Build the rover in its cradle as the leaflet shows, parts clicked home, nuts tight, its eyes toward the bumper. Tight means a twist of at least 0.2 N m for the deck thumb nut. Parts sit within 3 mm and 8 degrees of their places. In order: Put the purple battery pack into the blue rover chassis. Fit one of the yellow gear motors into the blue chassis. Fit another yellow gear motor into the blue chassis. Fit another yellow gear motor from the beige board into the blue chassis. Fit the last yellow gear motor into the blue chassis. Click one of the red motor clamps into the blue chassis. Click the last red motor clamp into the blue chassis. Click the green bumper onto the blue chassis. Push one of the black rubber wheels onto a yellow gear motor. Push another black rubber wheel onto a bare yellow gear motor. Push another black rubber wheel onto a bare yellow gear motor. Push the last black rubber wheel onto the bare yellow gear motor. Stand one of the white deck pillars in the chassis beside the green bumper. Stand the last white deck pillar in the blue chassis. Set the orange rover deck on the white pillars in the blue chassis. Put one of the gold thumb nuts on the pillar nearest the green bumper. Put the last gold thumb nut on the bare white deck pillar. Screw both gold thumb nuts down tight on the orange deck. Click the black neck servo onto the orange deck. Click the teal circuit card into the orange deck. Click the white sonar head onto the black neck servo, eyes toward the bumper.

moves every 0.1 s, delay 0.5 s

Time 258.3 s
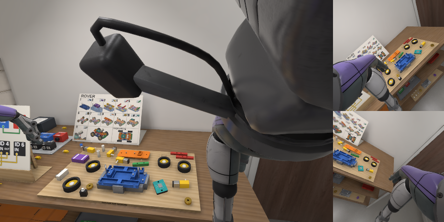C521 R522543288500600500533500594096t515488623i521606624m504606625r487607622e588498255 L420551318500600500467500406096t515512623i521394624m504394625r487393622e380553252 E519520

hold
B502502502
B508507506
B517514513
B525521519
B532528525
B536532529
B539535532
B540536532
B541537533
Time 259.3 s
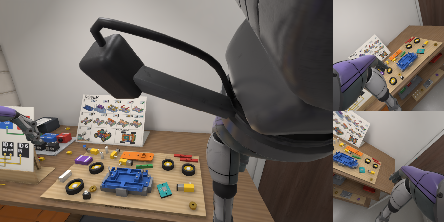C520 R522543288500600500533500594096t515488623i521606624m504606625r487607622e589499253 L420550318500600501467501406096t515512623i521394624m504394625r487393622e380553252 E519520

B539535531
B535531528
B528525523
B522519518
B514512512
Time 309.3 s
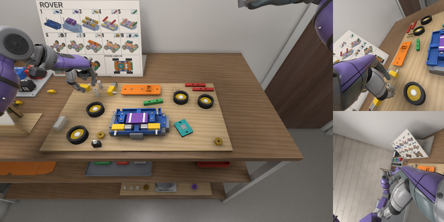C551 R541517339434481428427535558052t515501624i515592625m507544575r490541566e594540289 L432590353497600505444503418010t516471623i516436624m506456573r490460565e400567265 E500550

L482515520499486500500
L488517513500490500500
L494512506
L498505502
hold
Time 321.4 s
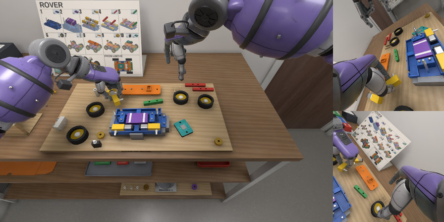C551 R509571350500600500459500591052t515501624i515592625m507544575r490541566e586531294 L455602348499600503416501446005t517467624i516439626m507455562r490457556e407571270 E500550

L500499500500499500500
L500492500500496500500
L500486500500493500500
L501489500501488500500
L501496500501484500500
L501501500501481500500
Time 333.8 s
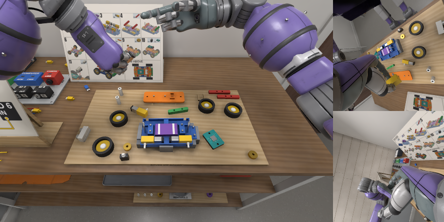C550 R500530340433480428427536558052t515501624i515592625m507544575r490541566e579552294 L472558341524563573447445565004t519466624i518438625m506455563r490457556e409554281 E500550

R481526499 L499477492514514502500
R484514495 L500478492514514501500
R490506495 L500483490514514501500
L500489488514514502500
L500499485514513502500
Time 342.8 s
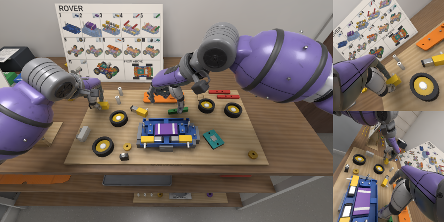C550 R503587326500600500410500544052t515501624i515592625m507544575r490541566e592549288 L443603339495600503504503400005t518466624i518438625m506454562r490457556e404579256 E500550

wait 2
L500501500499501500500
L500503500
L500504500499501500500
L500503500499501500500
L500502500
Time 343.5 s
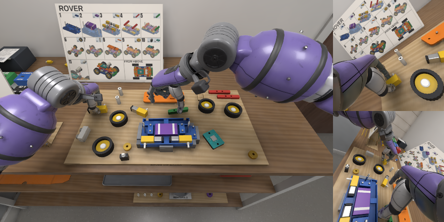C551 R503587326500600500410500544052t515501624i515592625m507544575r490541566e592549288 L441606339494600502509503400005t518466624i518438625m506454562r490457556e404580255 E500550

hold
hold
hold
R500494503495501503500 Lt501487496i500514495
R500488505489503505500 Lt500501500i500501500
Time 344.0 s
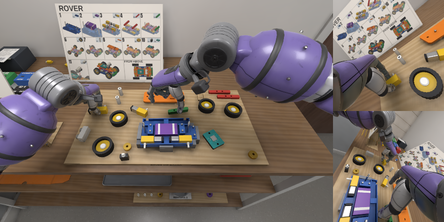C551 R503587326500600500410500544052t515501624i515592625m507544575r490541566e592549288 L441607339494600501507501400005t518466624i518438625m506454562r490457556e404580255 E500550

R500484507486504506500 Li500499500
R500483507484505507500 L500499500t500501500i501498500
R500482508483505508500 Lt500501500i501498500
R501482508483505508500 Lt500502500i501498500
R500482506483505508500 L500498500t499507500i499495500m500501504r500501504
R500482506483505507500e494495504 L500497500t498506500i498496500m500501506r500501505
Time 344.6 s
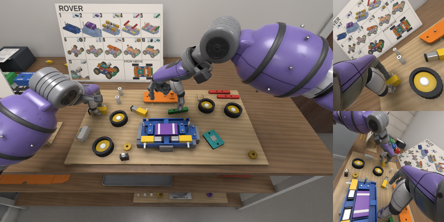C551 R502583328494599487412501547052t515501624i515592625m507544575r490541566e591548289 L441607339494600501507501400008t518468625i518437625m506454562r490457556e404580255 E500550

R501482506483505507500 L500494500500500499500t497504500i497498500r500501505
R501483506484505507500 L500491501500499498500m500500506r500501505
R501484505484505508500 L500490501500499497500m500500505r500501505
R500483505483505508500 L501489501500499496500t499501500i499499500m500500502r500501504
R500483505483504507500 L501490500499498497500m500500502
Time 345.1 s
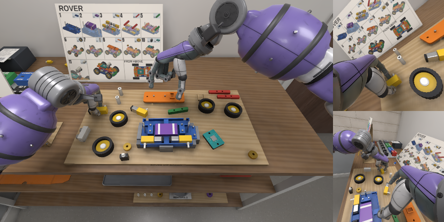C551 R502573330479589459416505554052t515501624i515592625m507544575r490541566e587547291 L441606339494600501507501400015t518474625i517432625m506455566r490458559e404580255 E500550

R500483505483504507500 L500492500499498498500m500500502
R501483505483505508500 L500496500m500500502
R501484505483505508500
R501484505483505507500 Lm500501501
R500484504483505507500
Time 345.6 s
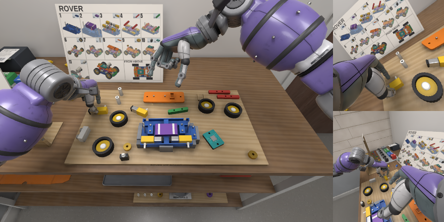C550 R501564332465571439420510559052t515501624i515592625m507544575r490541566e585547292 L442602339499600501509501400017t515475625i515431625m506456572r490460566e404579256 E500550

R500484504483505508500
R500484504483505508500e499502500
R500484504483505508500
R500484504484505507500
R500484504483505508500
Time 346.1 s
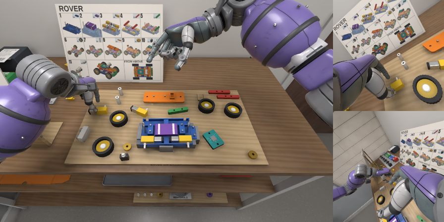C551 R501553334450542424423519561052t515501624i515592625m507544575r490541566e580548294 L442600339500600500510500401017t515475625i515430626m506457574r490460566e404579257 E500550

R500485503483505508500
R500488504483505507500
R499491506483505507500
R498498507486504507500
R498504507489503505500
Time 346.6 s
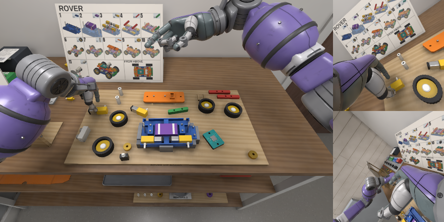C551 R501543336439510421426527561052t515501624i515592625m507544575r490541566e580550294 L442600339500600500510500401017t515476625i515430626m506457574r490460566e404579257 E500550

R499504505494502503500
hold
hold
hold
L500507500
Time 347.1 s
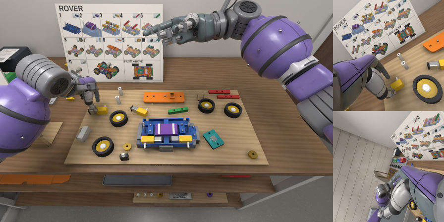C551 R500539339434482427427535559052t515501624i515592625m507544575r490541566e579555292 L442600339500600500510500401017t515476625i515430626m506457574r490460566e404579257 E500550

L500514500t500497500i500503500
L501518500t500494500i500506500
L500516500
L500510500t500495500i500506500
Lt500495500i501506500
L500500500t500495500i501506500
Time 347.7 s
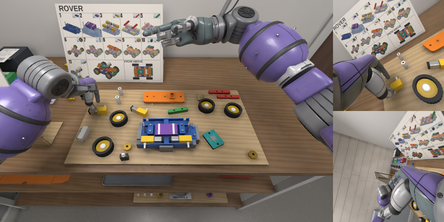C551 R500540340433480428427535558052t515501624i515592625m507544575r490541566e579556292 L442602339500600500510500401017t515475625i515430626m506457574r490460566e404579257 E500550

Lt500495498i501506498
Lt501485495i502516494m500500498r500500498
Lt503475490i505525489m500500497r500500497
R497501500 L500498500t503472488i505526488
R485502502 L501490500500503501500t503472488i505527488m500500497r500500497
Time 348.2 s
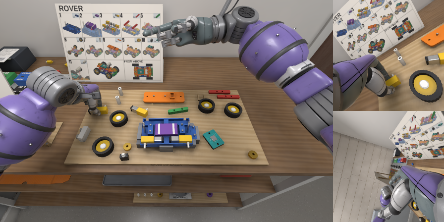C550 R500540340433480428427535559052t515501624i515592625m507544575r490541566e579556292 L442607339500600500510500401006t515469625i515438626m506457574r490460566e405581255 E500550

R473504504e483497507 L503481499500507503500m500500497r500500497
R470505501 L505479499500512505500t503473489m500500497
R475506497 L508482498499516507500m500500497r500500497
R485505497 L509485497499518508500
L509486497499519509500t504473489m500500497r500499497
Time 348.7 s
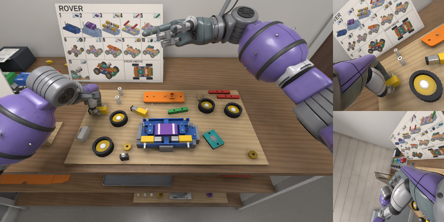C550 R498540340433480428427535558052t515501624i515592625m507544575r490541566e577556293 L442606339499600500509500400004t515467624i516439625m506457571r490460563e404580255 E500550

L508485497499519509500
L509485497499518508500m500500497r500499498
L509485497499518508500
L508486497500518508500
L507485497501518508500t505473489m500499499r500499499
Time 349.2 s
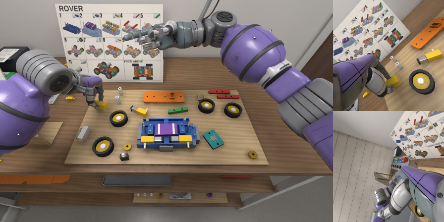C551 R487543340433480428427535558052t515501624i515592625m507544575r490541566e572556294 L445597338488599500485499401004t515467624i517439626m507457567r490460559e403576259 E500550

L507486496502518509500
L507485496504517509500
L506485496505517508500
L506485496506517508500
L505485497506517508500
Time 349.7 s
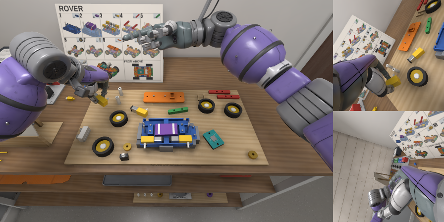C551 R487542340433480428427535558052t515501624i515592625m507544575r490541566e572556294 L449589337473596507451493413004t515467624i517439626m507456564r490458556e402570264 E500550

L505485497506517508500
L505485496506517508500
L506486496506517508500
L505485496506518508500
L505486496506518508500
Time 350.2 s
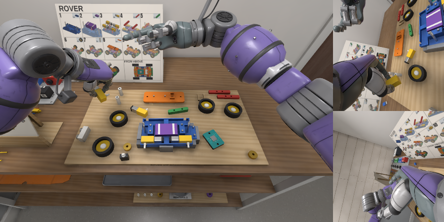C550 R487542340433480428427535558052t515501624i515592625m507544575r490541566e572556294 L452581336463589526428490431004t516467624i517439626m507456563r490458556e400566265 E500550

L505485497506517508500
L504486497506517508500
L504486497506517508500
L504485496506517508500
L504486497505516508500
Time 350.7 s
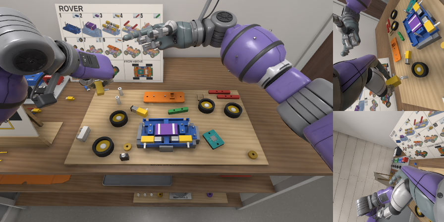C551 R487542340433480428427535558052t515501624i515592625m507544575r490541566e572556294 L454573334462579548412485456004t516467624i517439626m507456563r490458556e397561265 E500550

L502492498503510505500
hold
L500500500t506473489m500499499r500499500
L500500500500500500500
L501499500501501501500
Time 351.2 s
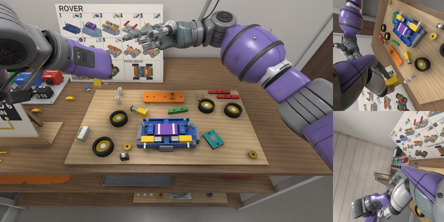C550 R487542340433480428427535559052t515501624i515592625m507544575r490541566e572556294 L457565333468568566405474481004t516467624i517439626m507456563r490458556e394557264 E500550

L502494498503507504500
L503489497505513506500
L503486497506517508500t501473489
L503485497506518508500
L504485498506517508500
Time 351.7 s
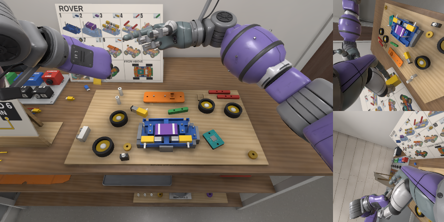C551 R487542340433480428427535558052t515501624i515592625m507544575r490541566e572556294 L457564333470566569405472485005t518467624i517439625m507455562r490457556e394556264 E500550

L503486498506517508500
L503486498506517509500
L503485497506517509500
L504485497506517508500
L503485498506517508500
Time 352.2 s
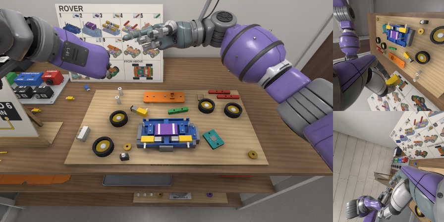C551 R487542340433480428427535559052t515501624i515592625m507544575r490541566e572556294 L460557332483555581409460507005t518467624i517439626m507455562r490457556e392552263 E500550

L503486498506517508500
L503486498506517508500
L503485498506517508500
L503485498506517509500
L503485499506517509500
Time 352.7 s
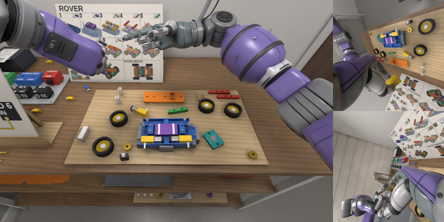C551 R487542340433480428427535558052t515501624i515592625m507544575r490541566e572556294 L462550331500545589420446527005t518467624i517439626m507455562r490457556e391549264 E500550

L503485499506517508500
L503486499506517508500
L504489499507517508500t500474489i504528487
L506493498508517507500
L507497497508517506500
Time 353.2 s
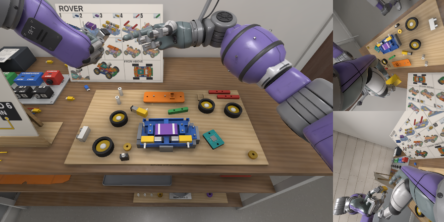C550 R487542340433480428427535558052t515501624i515592625m507544575r490541566e572556294 L464541330524536590443430543005t518467624i517439626m507455562r490457556e392545266 E500550

L508502497509516505500
L509506497510516505500
L510509497511516504500
L510509498510515503500
L513508505507511502500
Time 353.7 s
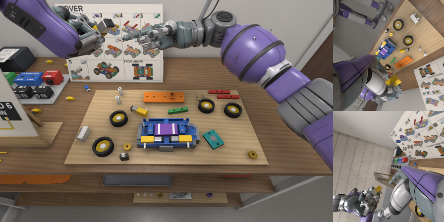C551 R487542340433480428427535558052t515501624i515592625m507544575r490541566e572556294 L467536329544530584465419547005t517467624i516439625m507455562r490457556e393544268 E500550

L515506511504506502500
L511504510
hold
hold
hold
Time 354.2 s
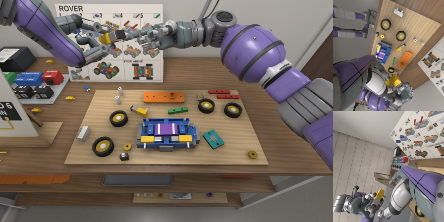C550 R487542340433480428427535559052t515501624i515592625m507544575r490541566e572556294 L474539328566520573485409539005t517467624i516439625m507455562r490457556e394548268 E500550

R504496497505498497500
R508493494510497495500
R509494493515496493500
R508500494516495493500
R506505495517494492500
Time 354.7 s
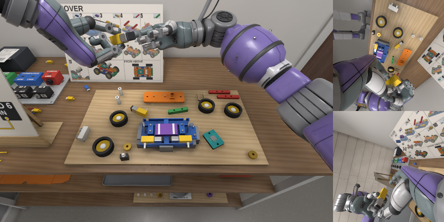C550 R487542340433480428427535559052t515501624i515592625m507544575r490541566e572556294 L477540331567520572486408538005t517467624i516439625m507455562r490457556e396549271 E500550

R505511496517495492500 L500499501499499499500
R504514496517495492500 L500495506496496498500
R504515496517495493500 L499491511492492498500
R503516496518495493500 L499492514489488497500t500474489
R504517496518495492500e507493500 L499496515487486497500
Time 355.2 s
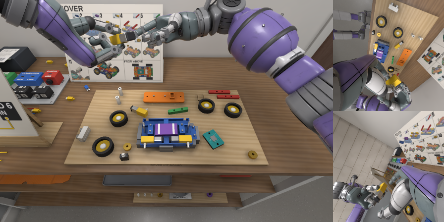C550 R491542337438507422426528561052t515501624i515592625m507544575r490541566e574550296 L477540331567520572486408538005t517467624i516439625m507455562r490457556e396549271 E500550

R504516496517495492500e508492500 L499503513487486496500e508493510
R504515495517495492500 L499509511487486496500
R503515495517495492500 L500515509488486496500
R503516495518495492500 L501520508487486496500
R503517495518495492500 L501522508487486496500
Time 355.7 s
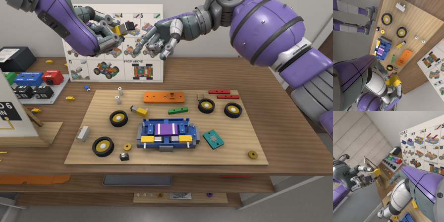C551 R494552334448539424424519562052t515501624i515592625m507544575r490541566e576547296 L476538336556528578476416548005t516467624i516439625m507455562r490457556e400546276 E500550

R503516495517495492500 L500521508487486496500
R503516495517495492500 L500521508487485496500
R503516494517495493500 L500521507487486497500
R503517494517495493500 L500522507487486497500
R503517494517495492500 L500522508487486496500
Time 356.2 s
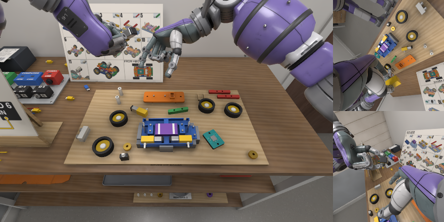C551 R496561332462568437420511559052t515501624i515592625m507544575r490541566e580545295 L475546341538544581457431558005t514467624i516439625m507455562r490457556e403547279 E500550

R503517494517495492500 L500522508487486496500t504474489
R504516493517495493500e511497495 L500521509488486496500
R504518492517495492500 L500521509487486496500
R505517493517495492500 L500521508487486497500
R505517493517495492500 L499521508487486497500
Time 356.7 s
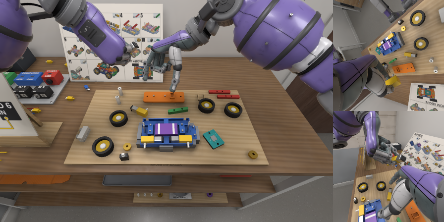C550 R498571330478588458416505554052t515501624i515592625m507544575r490541566e585545293 L475558345521561576437449558005t514467624i516439625m507455562r490457556e407550281 E500550

R505517492516495493500 L499521509488486496500
R504518493512496495500 L499521509488486496500
R502518496508498497500 L500522509488486496500
R501512498504499498500 L500521509488487496500
L500522509487486496500
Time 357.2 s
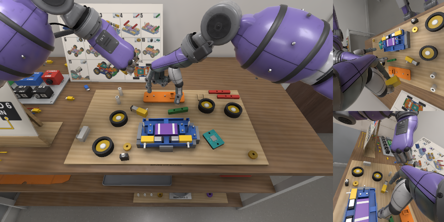C551 R501580328494599487412501547052t515501624i515592625m507544575r490541566e590545290 L474570349508577564420467550005t515467624i516439625m507455562r490457556e411553283 E500550

L499522510487486496500
L499522510487486497500
L498522511487486497500
L499521511488486496500t505474489
L498521512488486496500
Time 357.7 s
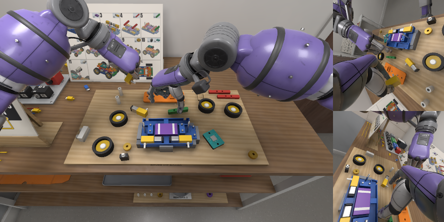C551 R503587326500600500410500544052t515501624i515592625m507544575r490541566e593547288 L473582353500589545408483534005t515467624i516439625m507455562r490457556e416557285 E500550

L498521513487486496500
L498520513487486496500
L498521512488486497500
L499521510491489498500
L499520506495494499500
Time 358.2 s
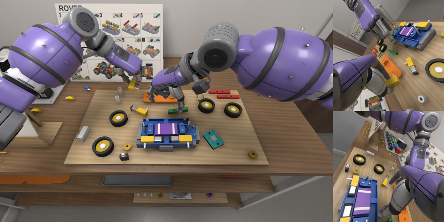C551 R503587326500600500410500544052t515501624i515592625m507544575r490541566e593547288 L472594358498597523401495512005t516467624i516439625m507455562r490457556e423559288 E500550

L499513503498497499500
hold
hold
hold
L502489498500496500500
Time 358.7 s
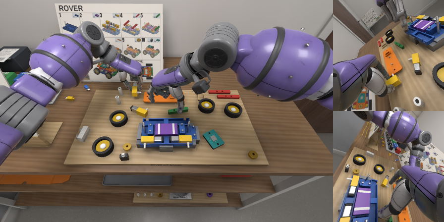C551 R503587326500600500410500544052t515501624i515592625m507544575r490541566e593547288 L472605363501600504400501492005t516467624i516439625m507455562r490457556e432559292 E500550

L504478496500492500500
R500500500 L507475493500487500500e479500491
L509480490500483500500
L507485488500481500500
L502487487500480499500
L495489487500480499500
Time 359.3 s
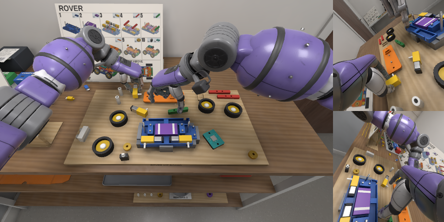C551 R503587326500600500410500544052t515501624i515592625m507544575r490541566e593547288 L472603363501600503401502488005t516467624i516439625m507455562r490457556e429559290 E500550

L489493486500480499500
L485496485499480500500
L483497485499480499500
L481498485500480499500
L480499485500480500500
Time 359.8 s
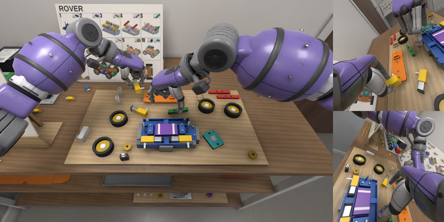C551 R503587326500600500410500544052t515501624i515592625m507544575r490541566e593547288 L475594357500600504410502457005t516467624i516439625m507455562r490457556e417562283 E500550

L480500486500480500500
L480502488500480500500
L481505490500481500500
L480508491499480500500
L480510492499480500500
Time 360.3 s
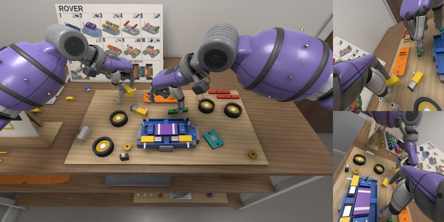C551 R503587326500600500410500544052t515501624i515592625m507544575r490541566e593547288 L467592350500600504428502430005t516467624i516439625m507455562r490457556e407564275 E500550

L480511494500480500500
L479513494500480500500
L480513494500480500500
L480513494500480500500e495502491
L481513495500481500500
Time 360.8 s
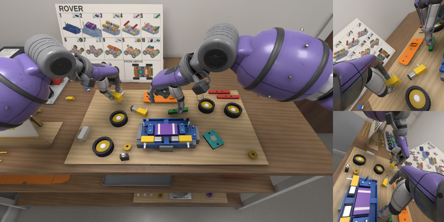C551 R503587326500600500410500544052t515501624i515592625m507544575r490541566e593547288 L456594343498600503461502408005t516467624i516439625m507455562r490457556e399565264 E500550

L485516496500486500500
L490517497500491501500
L495511499500495501500
L499504500
L500500500
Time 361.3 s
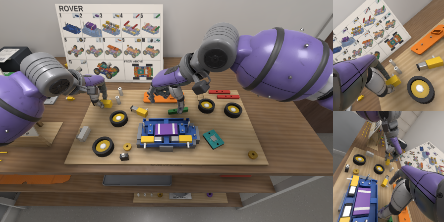C550 R503587326500600500410500544052t515501624i515592625m507544575r490541566e593547288 L445601340498600502496502400005t516467624i516439625m507455562r490457556e396567258 E500550

hold
hold
L500501500
L500503500499501500500
L501504499
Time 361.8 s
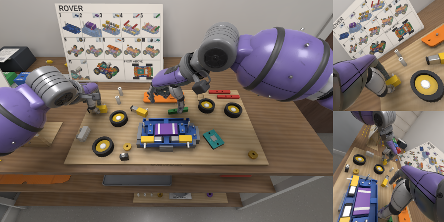C551 R503587326500600500410500544052t515501624i515592625m507544575r490541566e593547288 L441606339497600502509503400005t516467624i516439625m507455562r490457556e396569257 E500550

L501503499499501500500
hold
L500501500t502474490
hold
hold
R500495503495502502500 L500500500t502480493i504522491
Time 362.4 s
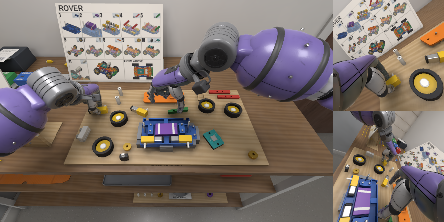C551 R503587326500600500410500544052t515501624i515592625m507544575r490541566e593547288 L442607339497600501507501400005t516467624i516439625m507455562r490457556e396569256 E500550

R500488505489503505500 Lt501493498i501508498
R500483507485504507500 Lt501500500i499499500
R500483507484505507500 Lt501501500i497498500
R500482508483505507500 L500500500t501501500i499498500
R500482507483505508500e494495505 L500499500t500502500i499498500
